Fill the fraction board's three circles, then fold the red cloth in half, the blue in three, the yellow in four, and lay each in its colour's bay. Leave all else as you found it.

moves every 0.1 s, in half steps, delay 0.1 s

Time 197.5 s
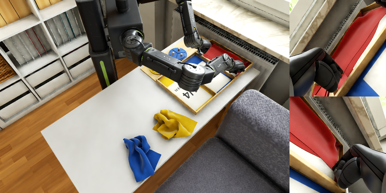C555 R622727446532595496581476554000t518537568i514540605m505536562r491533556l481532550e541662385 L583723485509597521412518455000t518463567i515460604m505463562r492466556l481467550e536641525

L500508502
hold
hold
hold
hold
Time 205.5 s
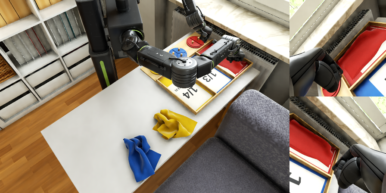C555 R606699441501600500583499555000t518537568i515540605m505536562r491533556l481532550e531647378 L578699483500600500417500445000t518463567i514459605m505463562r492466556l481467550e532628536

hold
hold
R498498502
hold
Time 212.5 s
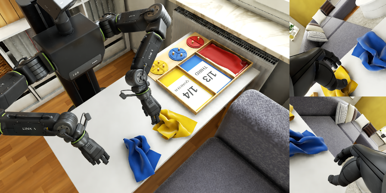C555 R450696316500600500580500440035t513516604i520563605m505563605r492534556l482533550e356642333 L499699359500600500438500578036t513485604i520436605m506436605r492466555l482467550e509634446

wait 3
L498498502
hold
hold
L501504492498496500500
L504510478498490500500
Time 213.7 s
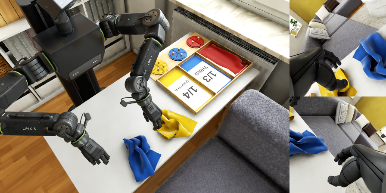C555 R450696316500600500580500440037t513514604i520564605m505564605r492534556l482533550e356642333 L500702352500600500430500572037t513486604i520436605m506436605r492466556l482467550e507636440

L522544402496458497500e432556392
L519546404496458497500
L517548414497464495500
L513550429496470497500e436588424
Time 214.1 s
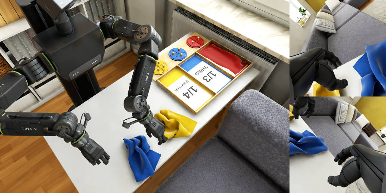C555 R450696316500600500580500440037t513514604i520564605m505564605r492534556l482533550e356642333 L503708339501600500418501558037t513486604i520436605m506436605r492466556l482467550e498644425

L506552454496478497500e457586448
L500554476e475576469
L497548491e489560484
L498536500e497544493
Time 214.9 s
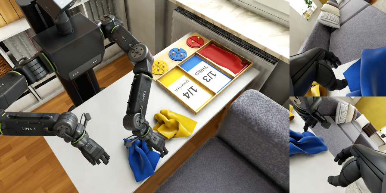C555 R450696316500600500580500440037t513514604i520564605m505564605r492534556l482533550e356642333 L505721329502600499411503545037t513486604i520436605m506436605r492466556l482467550e490661415

hold
L499502504
L497508506
L495516507e502522498
L495522507e502526498
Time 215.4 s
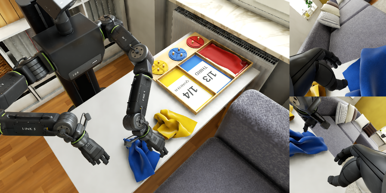C555 R450696316500600500580500440037t513514604i520564605m505564605r492534556l482533550e356642333 L504721329502600498411503545037t513486604i520436605m506436605r492466556l482467550e490661415

L493528507e502534502
Re504496501 L495528507e500532500
L493526507e500532500
L495518507e500526498
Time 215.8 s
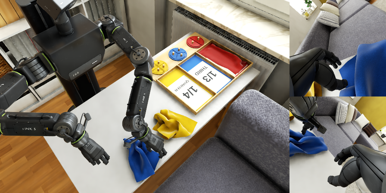C555 R450696316500600500580500440037t513514604i520564605m505564605r492534556l482533550e356642333 L503726329502600499411503545037t513486604i520436605m506436605r492466556l482467550e491665415

L497512506
hold
hold
hold
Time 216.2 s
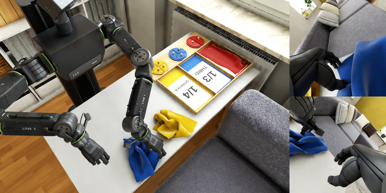C555 R450696316500600500580500440037t513514604i520564605m505564605r492534556l482533550e356642333 L503728330502600498411503545037t513486604i520436605m506436605r492466556l482467550e491668416

hold
L499500504
L500502502
L500504502
L500504502
L499504504
L499504504
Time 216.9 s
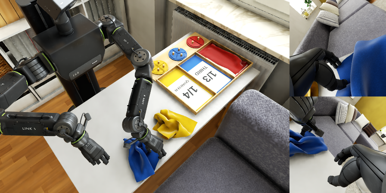C555 R450696316500600500580500440037t513514604i520564605m505564605r492534556l482533550e356642333 L503728330502600498411503545037t513486604i520436605m506436605r492466556l482467550e491668416

hold
L500504502
hold
hold
Lt500500501
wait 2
Lt500495500i500505500m500505500
hold
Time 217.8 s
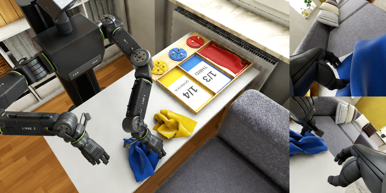C555 R450696316500600500580500440037t513514604i520564605m505564605r492534556l482533550e356642333 L503728330502600499411502545036t513485605i520436605m506436605r492466556l482467550e491669415

L502502502t500495500i500505500m500505500
Lt500495500i500505500m500505500
Lt500494500i500505500m500505500
L502504502t500494500i500505500m500505500
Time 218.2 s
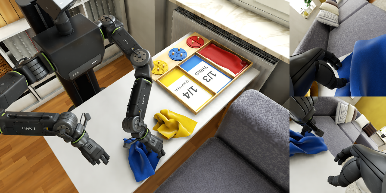C555 R450696316500600500580500440037t513514604i520564605m505564605r492534556l482533550e356642333 L503728330502600499411502545027t512482605i520442605m506442605r492466556l482467550e491669415

Lt500494499i500505500m500505500
Lt500494499i500505500m500505500
L501502504t501494500i500505500m500505500
Li500505500m500505500
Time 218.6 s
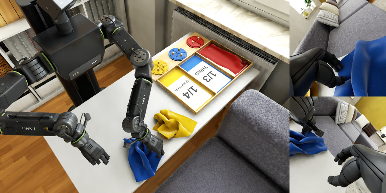C555 R450696316500600500580500440037t513514604i520564605m505564605r492534556l482533550e356642333 L503729330502600499411502545015t512477604i520449605m506449605r492466556l482467550e491669415

Lt501496500i500506500m500505500
L502504502t500494500i500506500m500505500
Lt500494500i500506500m500505500
Lt500494500i500506499m500505500
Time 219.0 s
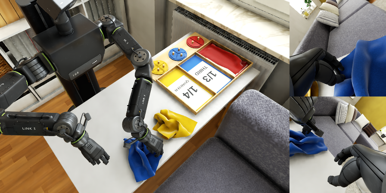C555 R450696316500600500580500440037t513514604i520564605m505564605r492534556l482533550e356642333 L503728330502600498411503545005t513473605i520455606m506455605r492466556l482467550e491669416

L500504502t500492499i499506498m500506499
L500504502t500495499i499502499m499502499
Lt502487496i498505498m499506497r500500499l501500499
Lt503481492i497508496m499508495r500500497l501500498
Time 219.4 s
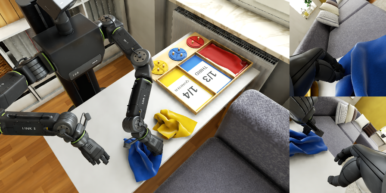C555 R450696316500600500580500440037t513514604i520564605m505564605r492534556l482533550e356642333 L503728330502600498411503545000t512468605i520461604m506459606r492466556l482467550e491669415

Lt503477490i496510495m499510494
Lt503480491r500500497l501500498
Ll501500498
Li495508496r500500498l501500498
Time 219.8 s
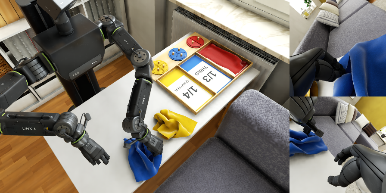C555 R450696316500600500580500440037t513514604i520564605m505564605r492534556l482533550e356642333 L503729330502600498411503545000t513462603i521463604m504461604r492467553l482467548e491669415

L499502504r500500498l500500498
Lr500500498l500500498
Lm500506497r500500498l500500498
L500502502r500499498l500499498
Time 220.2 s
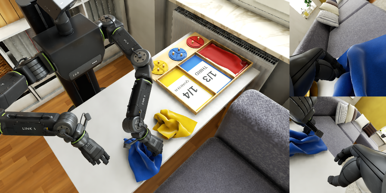C555 R450696316500600500580500440037t513514604i520564605m505564605r492534556l482533550e356642333 L503729330502600498411503545000t513458602i521463604m504463603r492467551l483467546e491669416

hold
Lr500499499
Lr500499499l500499499
L500504502
hold
Lr499499499l500499500
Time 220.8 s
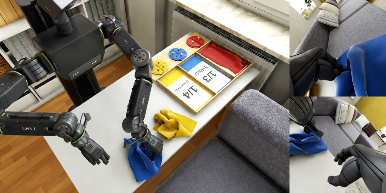C555 R450696316500600500580500440037t513514604i520564605m505564605r492534556l482533550e356642333 L503729330502600498411503545000t513457602i521463604m504467601r492465548l482466543e491669415

hold
L499502504
Lr500499500
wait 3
L500498502
hold
L499494504e500512498
L499488504e502512500
L499482506
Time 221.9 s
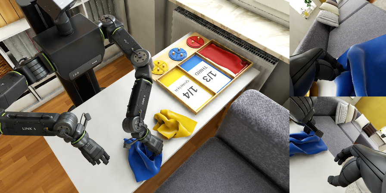C555 R450696316500600500580500440037t513514604i520564605m505564605r492534556l482533550e356642333 L503729330502600498411503545000t513457602i521463604m504467601r491464547l482465543e491669416

L497478504500500500500
L497478506
L497478504e498484498
L497476504
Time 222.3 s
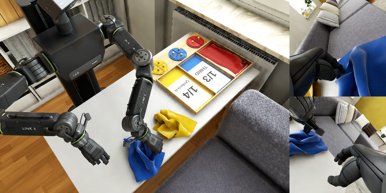C555 R450696316500600500580500440037t513514604i520564605m505564605r492534556l482533550e356642333 L502726330502600499411503545000t513457602i521463604m504468601r491464547l482465543e492669416

L497476504
L497478506
L497480506
L499482504
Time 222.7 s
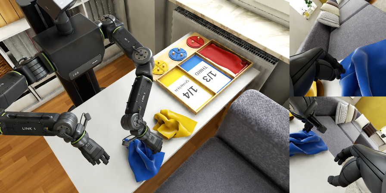C555 R450696316500600500580500440037t513514604i520564605m505564605r492534556l482533550e356641333 L502723330502600499411503545000t513457602i521463604m504468601r491464547l482465543e492667416

L499486504t500502501i498498500m501493503e498488498
Lt499505501i500497501m500492504r500501502l501501501e498490498
Lt499506502i500497501m500492505r500502504l501502503
Lt499504501i500500501m500494505
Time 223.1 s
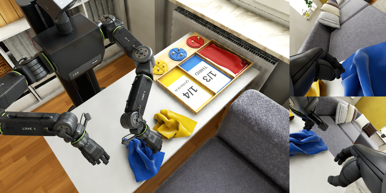C555 R450696316500600500580500440037t513514604i520564605m505564605r492534556l482533550e356641333 L502721331502600499411503545000t513457602i520460605m504467600r491464548l482465543e493665417

hold
Lt498504500m499493504
Li501500500
hold
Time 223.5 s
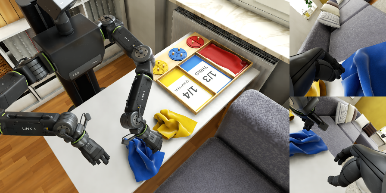C555 R450696316500600500580500440037t513514604i520564605m505564605r492534556l482533550e356642333 L502721331502600499411503545000t513458601i521460605m504468601r492466551l482467546e493664417

Lt498504501i501499500
Rt500496501i499506501m499494497
Rt500487501i497512501m499479485 Lt497504501m499492505
Rt500481500i496519500m499476472 Li501498501
Rt500481498i495516498m501482464
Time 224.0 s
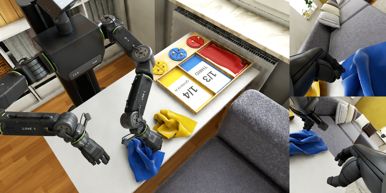C555 R450696316500600500580500440041t513509605i519571606m505555600r492534556l482533550e356642333 L502721331502600499411503545000t513459601i521461605m504468600r492466551l482467546e493664417

Rt500487497i495511497m501492477
Rm501498488 Lt497504500m498492505
Rt500497499m500500495 Li501499500
Rt500499500i500504499
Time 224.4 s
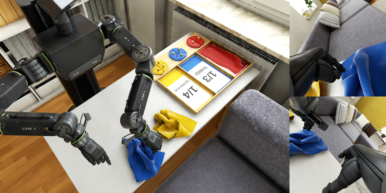C555 R450696316500600500580500440058t513490603i513585605m505536565r492534556l482533550e356642333 L502721331502600499411503545000t513459600i522459605m504468600r492466551l482467546e493664417

Lt496505501
R499498504500498500500t500510502i500496501 L501498504t496505501i502496501m498491506
R503500509500494500500t500515501i500489501 L501494508500502500500t496513502i503490502m498484507r500500501l500500501
R505504515500488500500t500515501i500488501 L502488513500506500500t495524503i503478504m497476507r500501502l500501502
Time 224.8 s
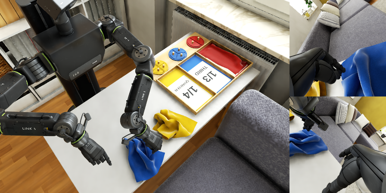C555 R450696316500600500580500440060t513490603i513588604m505537562r492534556l482533550e356642333 L502721331502600499411503545000t513459600i522460605m504468600r492466551l482467546e493664417

R510510524500476500500t500511500i500489500 L502480523500512500500t495530502i503476503m497468507r500501503l500501502
R514514533500466500500t500511500i500489500 L503474529502518500500t498521501i501481501m499482501l500501502
R515518539500458500500t500513500i500489500 L504468537502522502500t501510500i499490499m501489499r500500502
R517520544500454500500t500511500i500489500 L505466540502522502500t502503501i498497498
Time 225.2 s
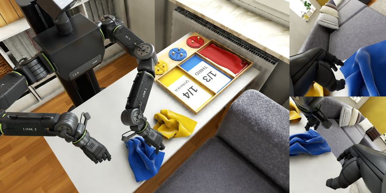C555 R451698319500600500586500449032t513509605i513571606m505537562r492534556l482533550e356642333 L502719333502600499413503549033t509485602i524440609m501440606r492467554l482468548e496663419

R518522546500452500500t500509500i500492500 L505464541502524502500t501500501i498495498m502497500l500499501
R518522546500452498500t500502500i500494500 L505464541502524502500t501499501m502499500e540472548
R520522546500452498500t500503500i500496500 L505462541502524502500t501499501i499497499e534458547
R518524546500452498500t500504499i500493499r500500499l500500499 L504462543502524502500i499500499e530452546
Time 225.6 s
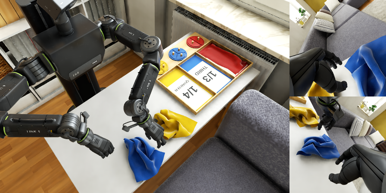C555 R454701325500600500596500471015t513520605i513559606m505537562r492534556l482533550e357645332 L503714339502600499420502559041t511488603i522434607m504435606r492467555l482467550e503659427

R518524548500452500500t500501500i500499500 L504464545502524502500e530458548
R520524546500452500500t500501500 L503464553502526502500i499500499
R522524547500452500500t500499500i500501500l501500500 L498468569502530502500t501499500i499500499m501500499
R524526547500454500500r500500501e538518493 L493468586502534502500t501499501
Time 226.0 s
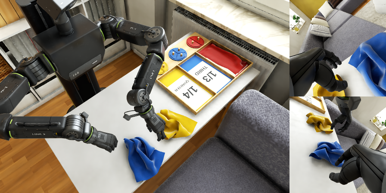C555 R456704331500600500600500493011t513522604i513556605m505537562r492534555l482533550e360647331 L504709344501600500427501568040t511488604i521435606m504435606r492467555l482467550e508652434

R526528545500454498500e540518493 L487470605502536500500m501500500
R526530545500454498500 L485472617502538500500
R526530545502454500500 L482474625502540500500
R527530543500456500500 L481476627502540502500
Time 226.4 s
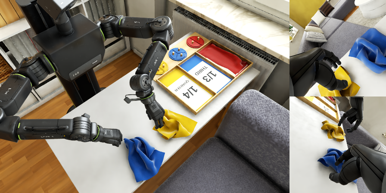C555 R461709338500600500598500521012t513522604i513556605m505537562r492534556l482533550e365650330 L502704359501600500442501581039t512487605i520435605m505435605r492467555l482467550e516649449

R527530543500456500500 L480476624502540502500
R526528539500460498500 L481478617502536502500
R519522532500468498500 L483480595500530500500
R512516523500476500500 L488486569502522500500
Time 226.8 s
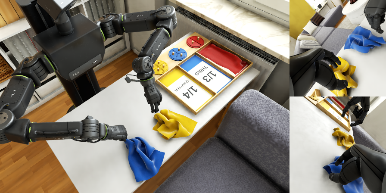C555 R465714345500600500590500543012t513522604i513556605m505537562r492534556l482533550e372654329 L500700378500600500460501591039t512487605i520435605m506435605r492467555l482467550e521649469

R506508513 L493492539
hold
hold
R500500502
